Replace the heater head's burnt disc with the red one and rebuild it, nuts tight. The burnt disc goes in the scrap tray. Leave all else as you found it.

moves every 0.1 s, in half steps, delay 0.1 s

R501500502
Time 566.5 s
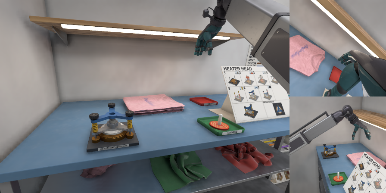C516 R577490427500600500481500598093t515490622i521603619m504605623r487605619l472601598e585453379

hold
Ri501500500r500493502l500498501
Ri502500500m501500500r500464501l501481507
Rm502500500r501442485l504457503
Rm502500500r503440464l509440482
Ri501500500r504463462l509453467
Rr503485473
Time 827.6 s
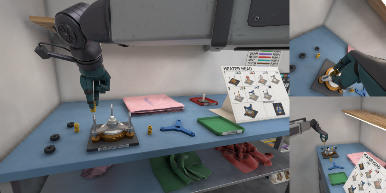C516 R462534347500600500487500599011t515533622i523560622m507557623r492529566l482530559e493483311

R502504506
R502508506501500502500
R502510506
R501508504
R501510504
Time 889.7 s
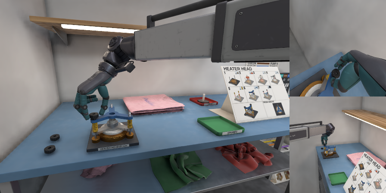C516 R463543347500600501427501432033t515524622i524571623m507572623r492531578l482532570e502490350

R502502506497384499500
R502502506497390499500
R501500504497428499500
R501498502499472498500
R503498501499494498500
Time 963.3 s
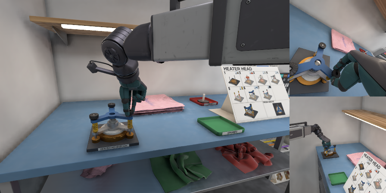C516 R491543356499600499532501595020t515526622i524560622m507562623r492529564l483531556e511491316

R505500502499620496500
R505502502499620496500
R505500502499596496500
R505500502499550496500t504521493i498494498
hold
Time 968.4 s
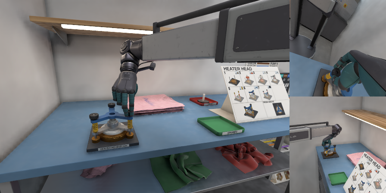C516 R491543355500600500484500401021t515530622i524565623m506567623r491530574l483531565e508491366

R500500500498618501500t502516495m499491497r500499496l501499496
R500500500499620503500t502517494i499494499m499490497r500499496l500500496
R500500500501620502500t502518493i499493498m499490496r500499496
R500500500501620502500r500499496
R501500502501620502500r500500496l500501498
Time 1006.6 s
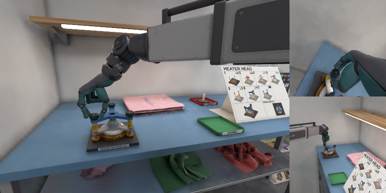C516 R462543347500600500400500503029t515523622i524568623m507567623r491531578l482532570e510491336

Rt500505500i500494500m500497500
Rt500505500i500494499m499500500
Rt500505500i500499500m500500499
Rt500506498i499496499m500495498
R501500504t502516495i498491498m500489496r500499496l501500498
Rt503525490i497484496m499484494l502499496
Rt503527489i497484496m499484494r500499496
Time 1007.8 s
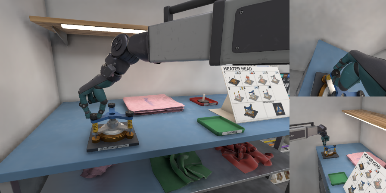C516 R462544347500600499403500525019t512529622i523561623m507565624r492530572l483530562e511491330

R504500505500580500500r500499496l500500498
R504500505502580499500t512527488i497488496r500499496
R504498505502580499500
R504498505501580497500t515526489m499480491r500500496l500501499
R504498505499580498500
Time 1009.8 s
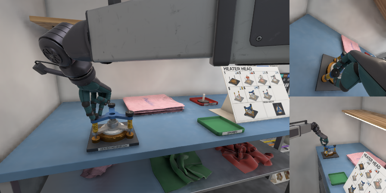C516 R462543347500600500518500598022t507528621i525564623m504566623r492529564l483531556e485491311

R501472504500500500500t505491500i500514499m502510499r499501506l500500508
R504460509500490500500t505491501i498511499m502510500l500500506
R507456519500476500500t504494501i498507499m501507500l500501508
R510470531500458500500r500501503l500501505
R511488541500440500500r500501503
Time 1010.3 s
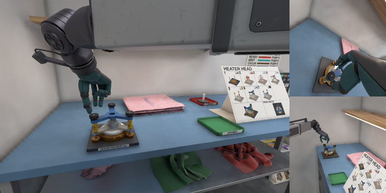C516 R463536349500600500510500600045t513517622i524578623m506578623r492530571l482531563e487485312

R514500548500426500500r500501503l500501502
R516500552501418502500t501500500r499501503l500501502
R517500556501414502500l500501502
R518500557501414502500r500500502
R515500556499414503500l500500501
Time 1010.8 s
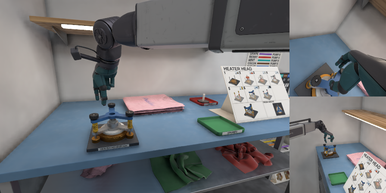C516 R466534361501600500445501583048t515516622i523579623m506579623r491532576l482532568e505483327

R515500554499416503500r500500501
R512500549499428503500l501500502
R511504541499442503500
R508516527499460503500
R507524517501478502500l500500501
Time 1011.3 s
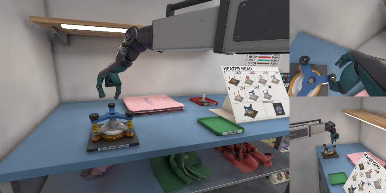C516 R469535374500600500404500528048t515516622i523579623m506579623r491532578l482533570e515484352

R503518507500490500500
R503508503
hold
hold
R501500502
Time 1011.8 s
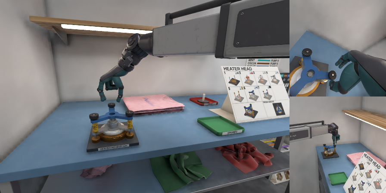C516 R469538376500600500402500518048t515516622i523579623m506579623r491532578l482532570e515487357

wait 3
R503506503t500503500i500497500m501496500
R503512503t500504500i500495500m501495500
R505516502m500495500
R505518502t500503500i500496500m500495500
R503514501t500504500i500496500m500495500
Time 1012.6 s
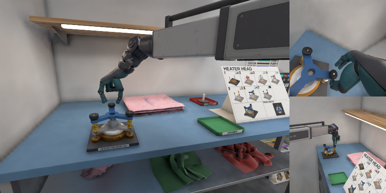C516 R470541376500600500402500518040t515519622i523575623m507575623r491532578l482532570e516489357

R501510502t500504500m500495500
R501506502t500505500i500496500m500495500
Rt500505500i500496500m500495500
R503502501t500505500i500496500m500495500
Rt500505500i500496500m500495500
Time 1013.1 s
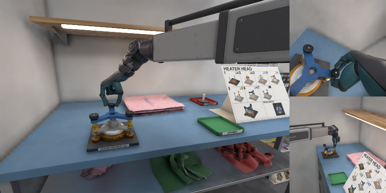C516 R470543376500600500402500518027t515525622i523569623m506567623r491532578l482532570e516491357

Rt500502499i500496500m500499499
Ri500498500m500498499
Rt501512496i499496499m500493497r500499498l501500499
Rt502522493i499491498m499488496r500499496l501499496
R501498502500506500500t502521493m499488496l502499496
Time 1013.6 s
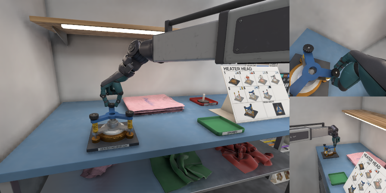C516 R470544376500600500402500518022t515528622i523566623m507565623r491531578l482532569e516492357

R501498502500532500500i499491498r500499496l502499496
R501500502500562500500r500499496l502500496
R500500500500576500500t503523491i498490497m500489495r500499496l501499496
R500498500500578500500t506525490i498489497m500488495r500499496l501499496
R500498500500578500500t509528488i498488496m499486493r500499496l500499496
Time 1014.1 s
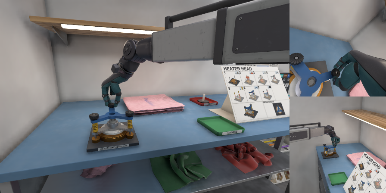C516 R470544376500600499419500559019t510530621i524564622m506564623r491530572l484531562e514492348

R501498502500578500500i498489497m499485494r500499496
R501498502502580499500t512527489r500499496
R501498502502580499500r500500496l500501499
R501498502502580499500t513527488i498489497m499484493r500500496l500501499
R501498502499580498500
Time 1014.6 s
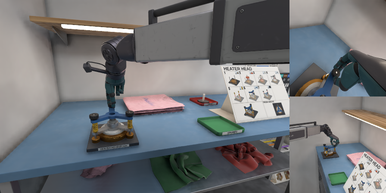C516 R470544376499600499478500598018t509531621i524563622m506564623r492529567l483530558e502491336

R501498502499580498500t515527488i497489497r500500496
R501498502501574497500
R501498502502548499500t518527488i497489497l501500500
R501498502500520500500
Rt521528487
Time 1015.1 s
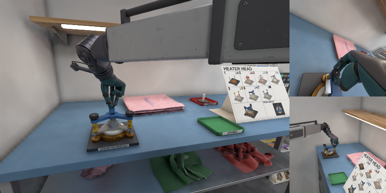C516 R470544376499600500533500594017t506531621i524563622m506565623r492529564l483531556e486492336

hold
Rt516522492i498491498m500487495r500500499l500500501
R501498502500500500500t506507498i499497499m500496498l500500501
Rt500499500i499500500m500501500r499500500l501500500
Rt500499500i500501500r499500500l501500500
Rt501499500r500500499
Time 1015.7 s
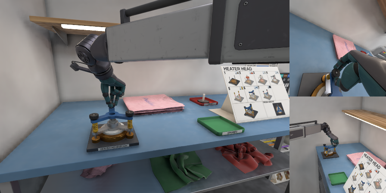C516 R470544376500600500533500594020t505530621i524564623m506566623r492529564l483531556e486492336

R501498502498500501500t501499500i500501500m500501500r501500500
R501496502t501497500i500503500m500503500
R503486501t504492500i500508500m500506499r500500503l500499504
R503472501t507490500i500511500m500508499r499499505l499500509
R506454500500496500500t507490500i500512500m500509499r499502508l499500507
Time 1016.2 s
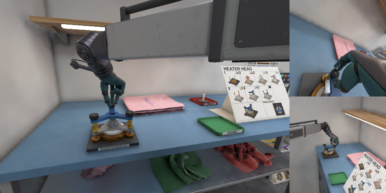C516 R470542376499600500533501594032t508524621i524570623m506571623r492528567l483530558e486490336

R513440495500490500500t505491501i500512500m500510500r499502507l500502509
R525438482500476500500t503491501i500511500m500510500r500501504
R536440471500464500500r500501503l500502505
R542446469500460500500i499502500m500503500r500501503
R540456470500460500500l500501502
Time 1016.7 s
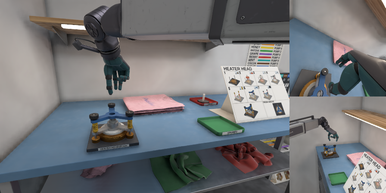C516 R476526371500600500513500599060t515511622i524587623m506585623r492530576l482532568e495478331

R532468477500468500500i500498500l500500502
R522480485500480500500i500499500
R511490496500490500500
hold
hold
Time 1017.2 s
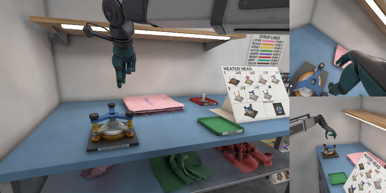C516 R481520366500600500492500600060t515510622i524585623m506585623r492531578l482532570e509472325

R501500502
hold
hold
hold
hold
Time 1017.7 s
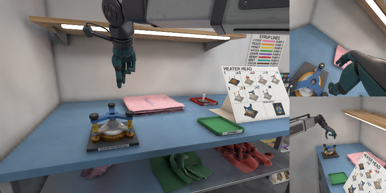C516 R481520366500600500492500600060t515510622i524585623m506585623r492531578l482532570e509472325

hold
hold
hold
hold
hold
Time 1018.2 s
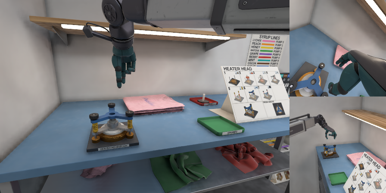C516 R481520366500600500492500600060t515510622i524585623m506585623r492531578l482532570e509472325

done
